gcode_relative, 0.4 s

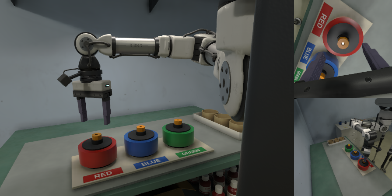R 658 162 963, 0 0 -100, 76 65 0, 79. Base. Camera 87 255 1140, 88 -42 -21, -44 -90 -4

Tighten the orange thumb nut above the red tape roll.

G91 G1 X-0.4 Y0.2 Z51.9 A0.0 B0.0 C0.0 S79.8
